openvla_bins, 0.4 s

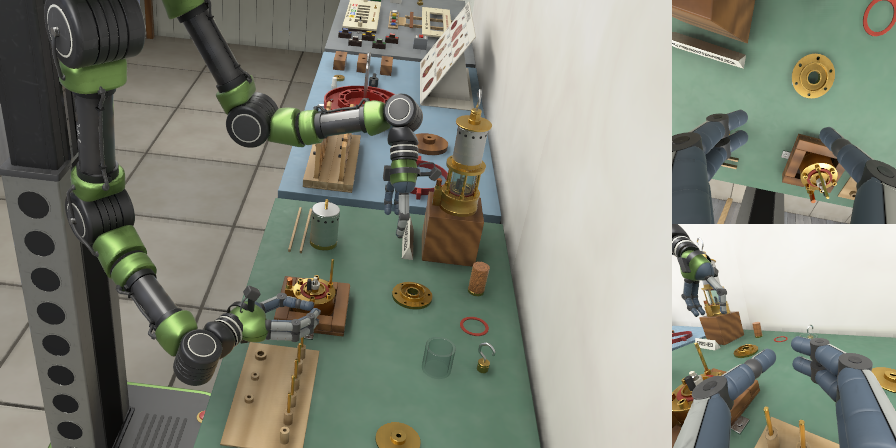R -52 167 1420, 94 -12 32, 33 54 -78, 16, tips 0 -17 145, 12 16 147, -12 16 146. L 135 -10 1670, -8 84 54, 10 54 -83, 74, tips 0 46 145, 12 -45 147, -12 -45 146. Base. Camera 1901, 8 -84 -54

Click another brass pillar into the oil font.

112 177 76 125 160 148 32 128 128 128 128 128 128 128 128 128 128 128 128 128 128 128 152 128 128 128 128 128 128 128 128 128 128 128 128
